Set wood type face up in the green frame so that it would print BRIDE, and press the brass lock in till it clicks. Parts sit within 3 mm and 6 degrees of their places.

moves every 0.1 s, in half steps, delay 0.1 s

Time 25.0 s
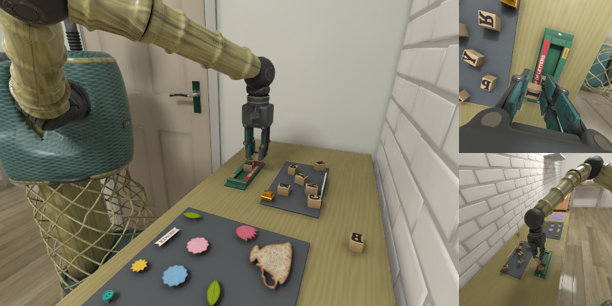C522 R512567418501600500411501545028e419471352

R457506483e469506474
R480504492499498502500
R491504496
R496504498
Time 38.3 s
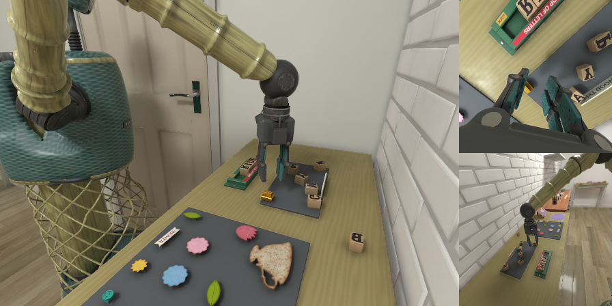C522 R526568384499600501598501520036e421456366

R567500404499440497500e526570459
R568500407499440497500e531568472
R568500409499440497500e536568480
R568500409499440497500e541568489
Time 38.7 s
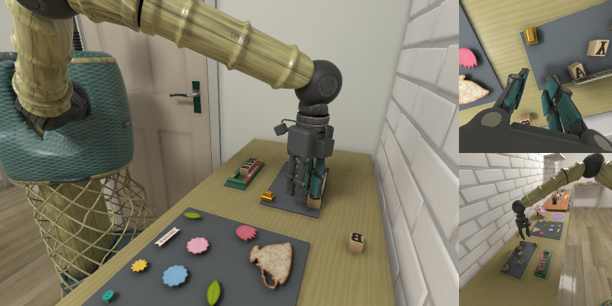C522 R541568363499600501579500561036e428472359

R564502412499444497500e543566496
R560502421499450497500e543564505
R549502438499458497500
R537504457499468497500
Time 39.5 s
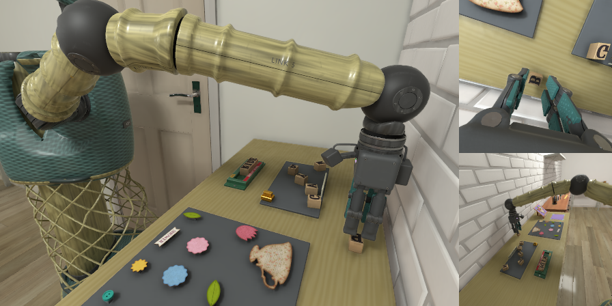C522 R557570341499600501543500590036e440491361

R499502502
hold
hold
hold
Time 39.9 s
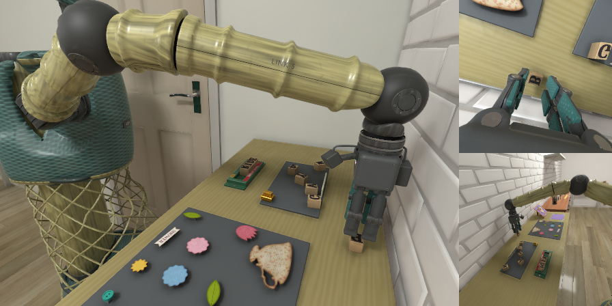C522 R557571341500600500543500590036e440491361

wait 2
R502502501
R502508501500502500500
R502514501
R500518500
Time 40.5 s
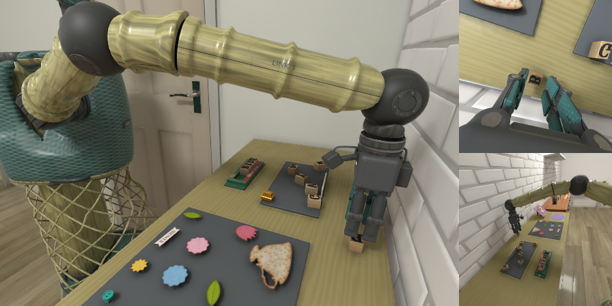C522 R557572341500600500543500590036e441492361

R500518500
R499518502
R499516502
R499510502
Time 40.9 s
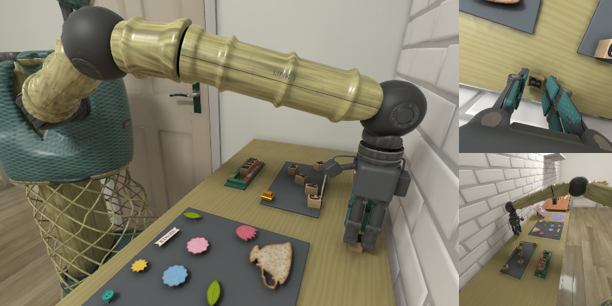C522 R557576340500600500544500590036e441493361

R499504502
hold
hold
hold
R500498500498500499464
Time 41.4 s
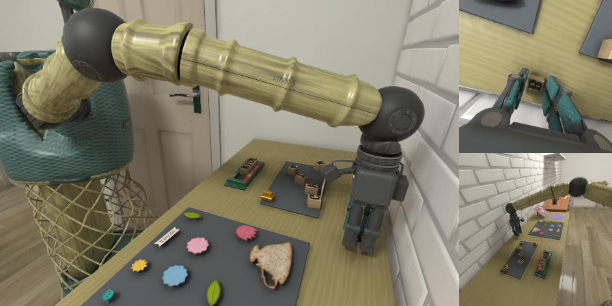C522 R557577341500600500544500590036e442493361

hold
hold
hold
R499496502
R499492502
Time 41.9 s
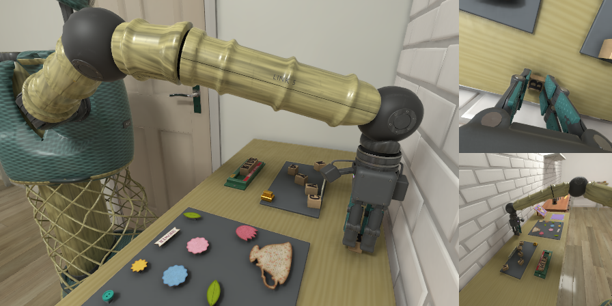C522 R557577340500600500544500590028e441493361

R499484502
R499478502
R498472506500502500500
R494470510500506500500
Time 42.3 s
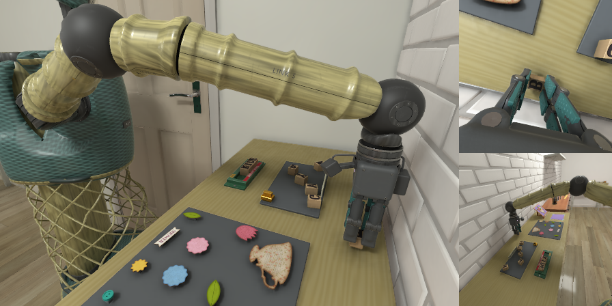C522 R557573341500600500544500590028e441491361

R478468528500518500500e475470488
R458472550502534501500e457450483
R439474575502548501500e445428486
R427480593500560500500e442418494
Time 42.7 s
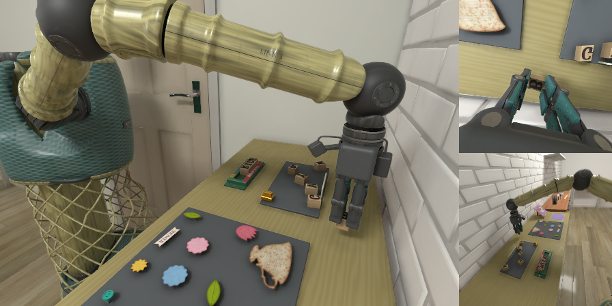C522 R549568351501600500564500577028e432480358

R418488605499566502500e443418502
R416494606501568503500e450422512
R416498604504568502500e456422523
R416500604502570501500e460424533
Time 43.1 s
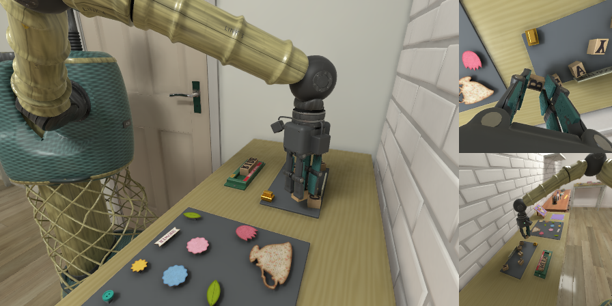C522 R531566373501600500593499537028e421462361

R417500607501570503500e467424545
R417498607501568503500e473422556
R422498602501564503500e476426564
R428500591502560501500e482434566
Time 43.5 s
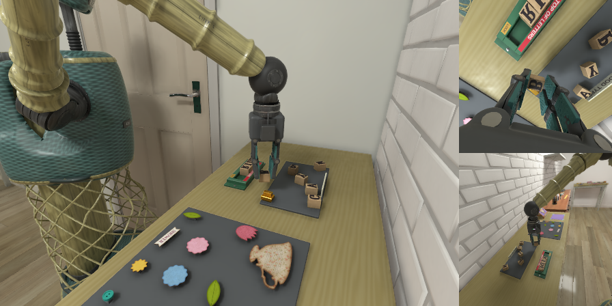C522 R516566393501600500600499493028e415449369

R442504573502550501500e486448559
R458504556502536501500e493462549
R475506535499524502500e497480533
R488504519499512502500e499490517
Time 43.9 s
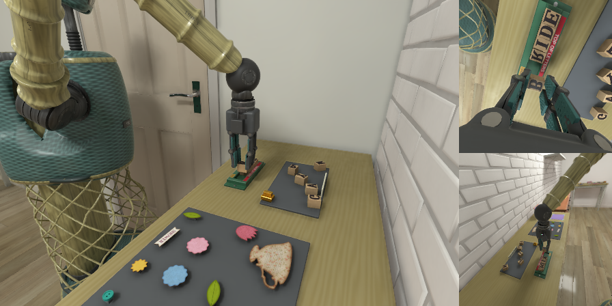C522 R504567408501600499591499459028e411436383

R494504508502504501500e502498505
R499502502e502500501
R500502500e503502499
hold
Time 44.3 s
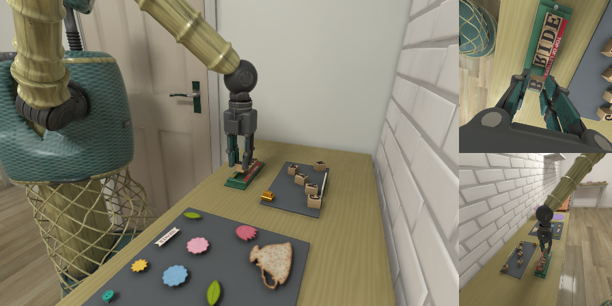C522 R503568409501600500590500457028e412436384

R499500502
hold
hold
R500502500
R498506499
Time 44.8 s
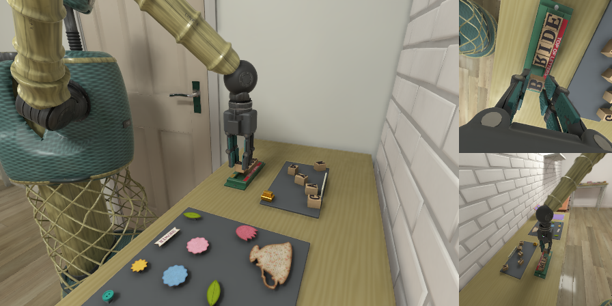C522 R503568409501600500590500457028e412436384

R498512499
R500516500
R500518500
R499520502e509508499
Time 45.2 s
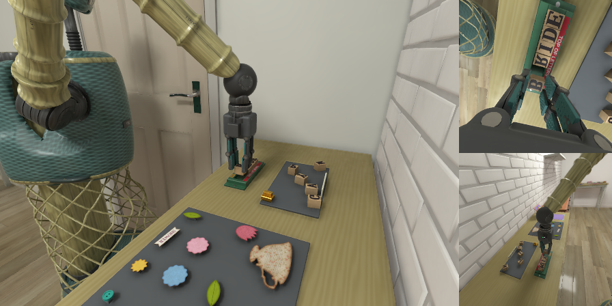C522 R503571409501600500590500457028e414437384

R499518502e510508497
R500516500e509506499
R502510501e508504501
R501508503e506502502
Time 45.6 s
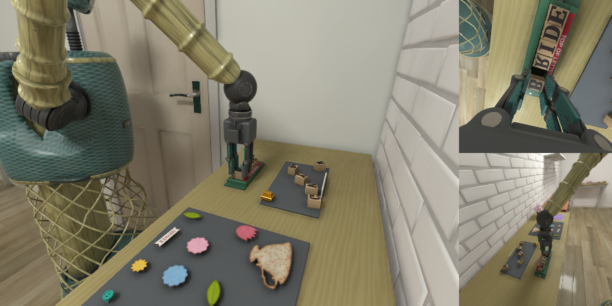C522 R503575409500600500590500457028e416438384

R503504503e505502504
R503504503e505502504
Re502500501
hold
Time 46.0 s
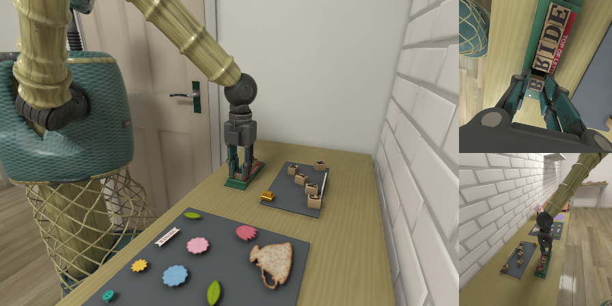C522 R503576409500600500590500457028e416438385

hold
hold
R500500500
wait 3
R502500501500500500510
R502500501500500500505
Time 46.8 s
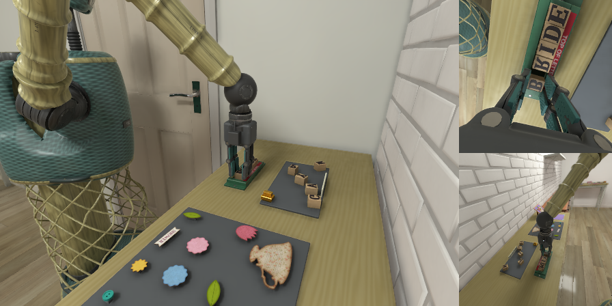C522 R503576409500600500590500457029e416438385

hold
hold
R497496501
R499492502
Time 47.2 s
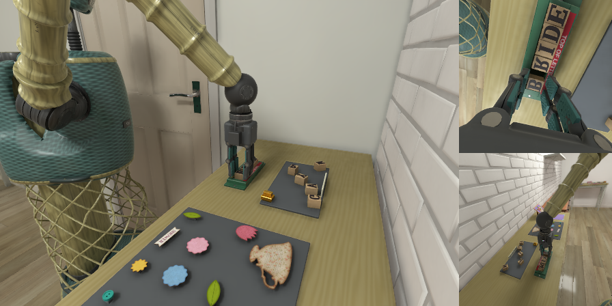C522 R503576409501600500590500457033e416439385

R501486503
R501480503
R501476498
R505474489
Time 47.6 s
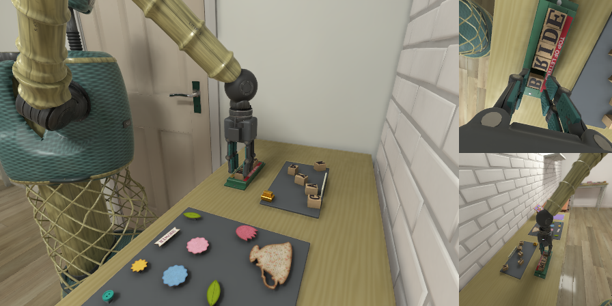C522 R503573409501600500590500457033e415437385

R513476469500504500500e489502485
R528482438500506500500e495514470
R538490412500508500500e501526461
R545498400500510500500e508534460
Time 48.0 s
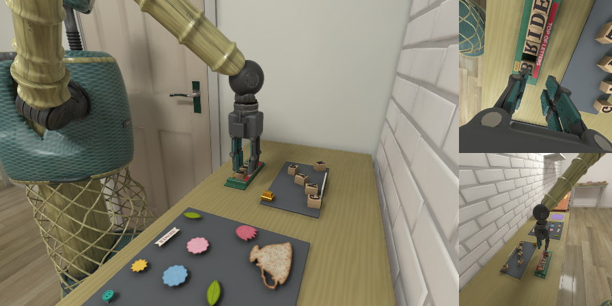C522 R509568397501600500589500454033e413439379

R543504405499510502500e513536464
R534504421498508499500e513530473
R525506445e509520482
R512504470498502499500e507512492
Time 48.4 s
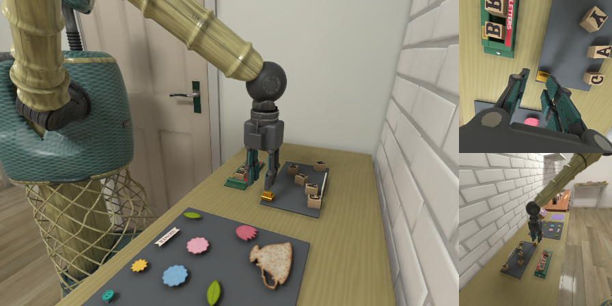C522 R516569379500600500586500449033e415446372

R505506489
R501506498
R502502501
hold
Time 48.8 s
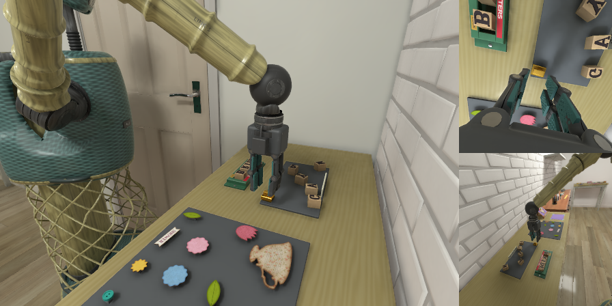C522 R517570377500600500586500448033e416447372

R499500502
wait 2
R500502500
R501506498
R501510498500498500500
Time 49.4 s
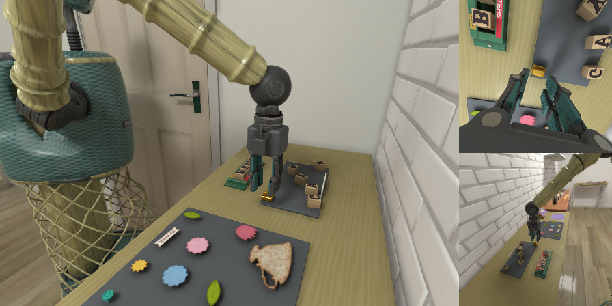C522 R517571377500600500586500448033e416448372

R500514500
R500516500
R500518500
R499514502
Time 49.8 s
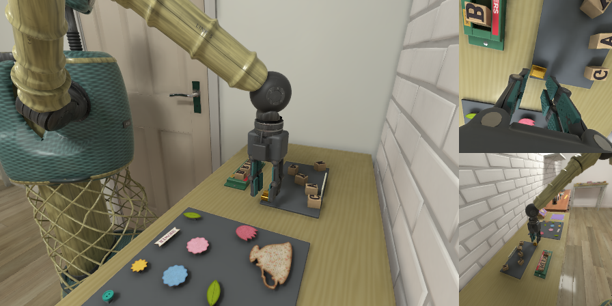C522 R517574377500600500586500449033e417449372

R499510502
hold
hold
hold
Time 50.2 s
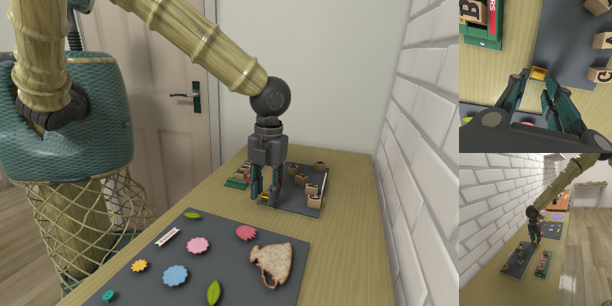C522 R517576377500600500586500449033e419449372

R499498502500500500466
hold
hold
R500500500
R500498500
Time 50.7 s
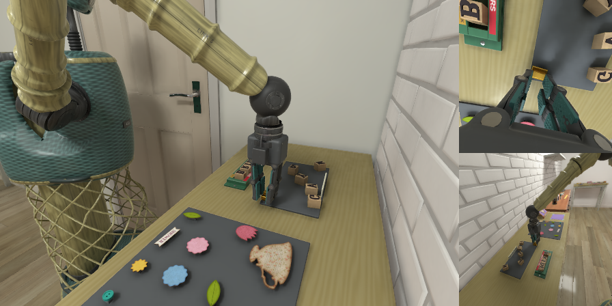C522 R517576377500600500586500449021e419449372

R500494500
R499486502
R499480502e491494496
R496476505e489492495
R492474510e485486500
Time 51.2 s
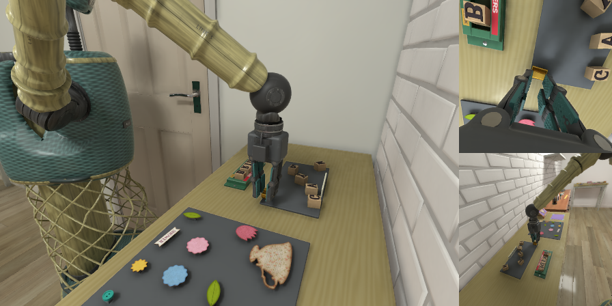C522 R517573377500600500586500449021e417448372

R479472526500496500500e477478508
R460472551500494500500e469466513
R445478566500492500500e465460518
R438484572500490500500e466462521
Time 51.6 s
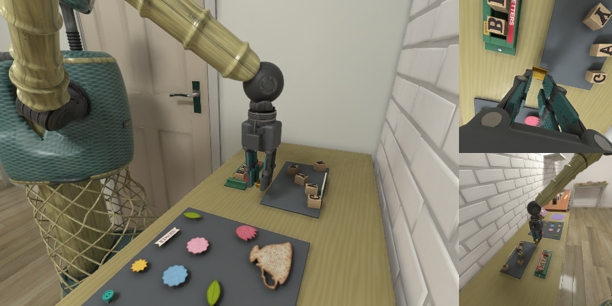C522 R512568383500600500587500451021e412444373

R442494567499492502500e472468521
R455500553501494503500
R470504537502496501500
R485504520
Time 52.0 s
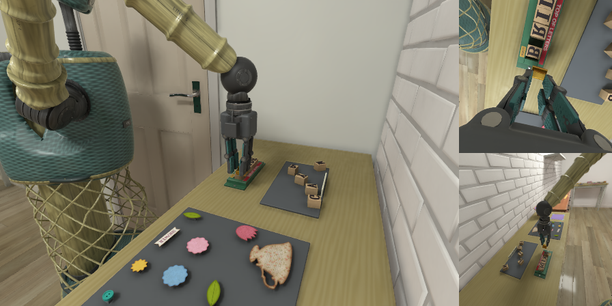C522 R500567398500600500590500457021e406435378

R494504508
R497504503
hold
R500500500
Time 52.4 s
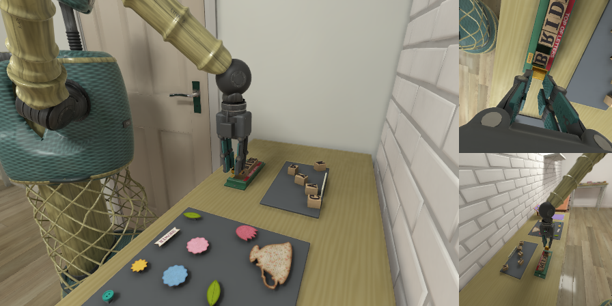C522 R498568399501600500590499457021e406435379

hold
hold
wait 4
R498504499
R497508501
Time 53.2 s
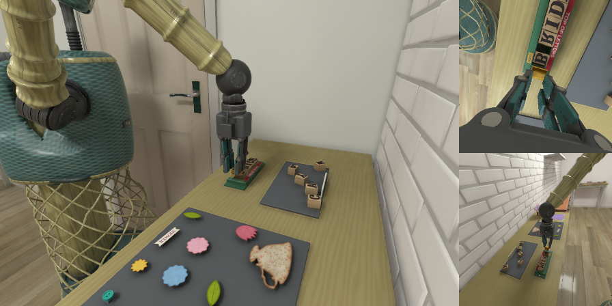C522 R498568399501600500590499457021e406435379

R499514502
R501518503500498500500
R501516503
R502510505500500500500
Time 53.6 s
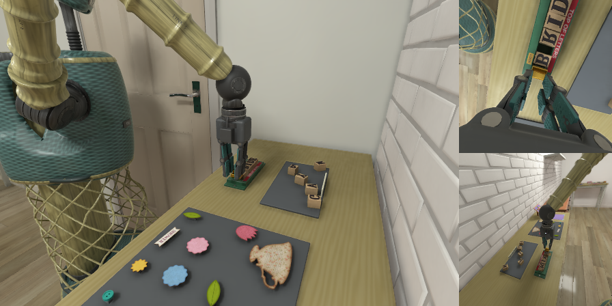C522 R498572399500600500591500458021e408437379

R504506510e508506501
R505502513e508504501
R505500513e508502506
R505498513e508500507
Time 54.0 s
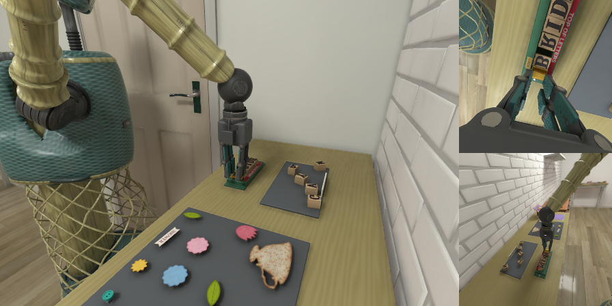C522 R499573402500600500591500458021e410437380

R504500512e506500507
R503500508e505500504
R501504503e504502502
R500508500e504504500
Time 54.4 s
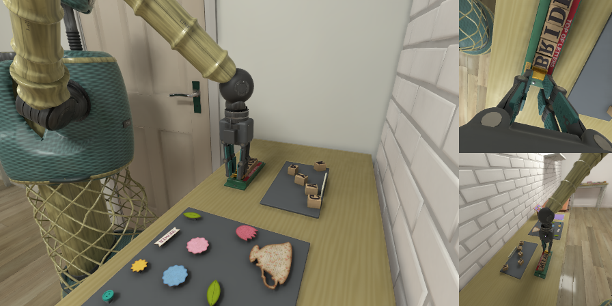C522 R500573403500600500591500458021e411437381

R499510502e505504498
R499510502
R500510500
R499510497
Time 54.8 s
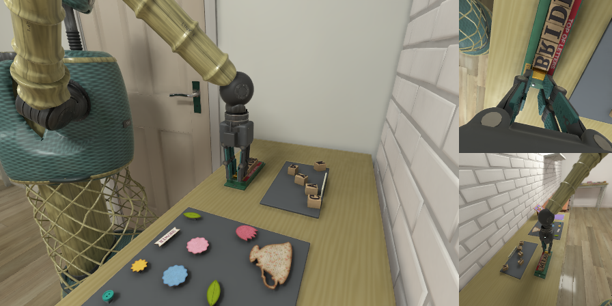C522 R500575403500600500591500458021e413438381

hold
hold
R499506497
R499510497
R499516497
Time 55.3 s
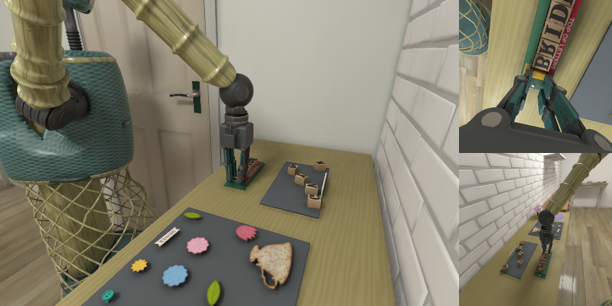C522 R500576403501600501591499458021e413438380

R499522497
R499526497
R499528497
hold
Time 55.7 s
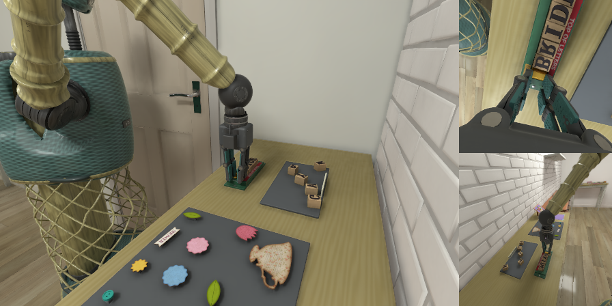C522 R500576404502600501591499458022e413439380

R499526497
hold
hold
R499518497
R499512497
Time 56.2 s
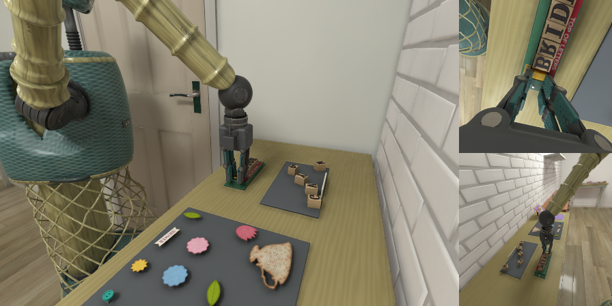C522 R500577404502600501591499458021e413439380

R499508497
R499502497
R501500498
R501498498e501500503
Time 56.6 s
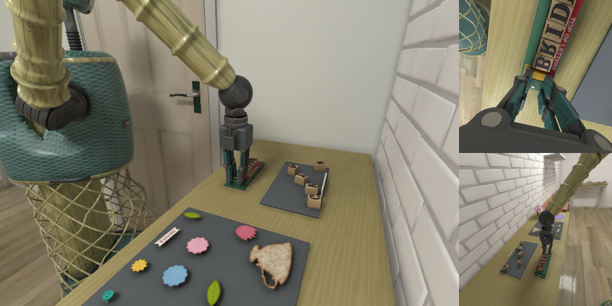C522 R500577404501600501591499458021e413439381

Re500502500
hold
hold
R500498500500500500500
hold
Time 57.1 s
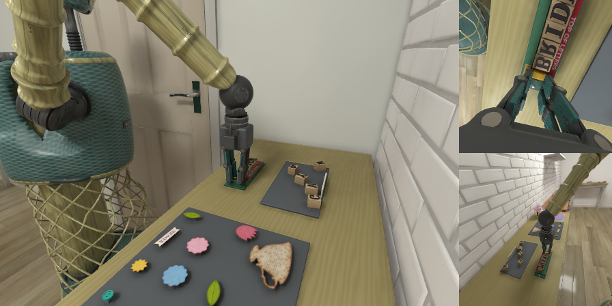C522 R500577404501600501591500458021e413439381

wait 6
R500498500500500500518
hold
R499500502
hold
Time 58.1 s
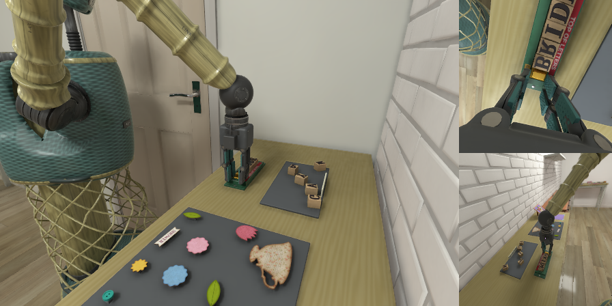C522 R500577403501600501591499458040e413439381

hold
R500496500
R500492500
R500478500497500501500
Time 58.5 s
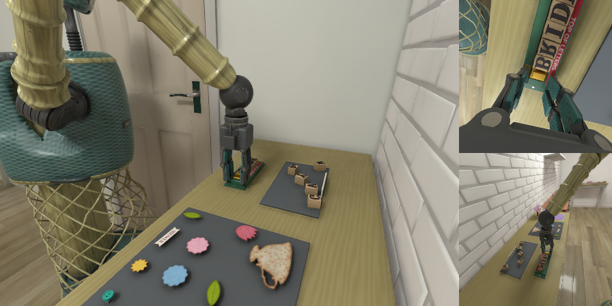C522 R500577404501600501591500458039e413439381

R499458502
R496438505500500500500e464478498
R488424508e453474494
R474424515e445468501
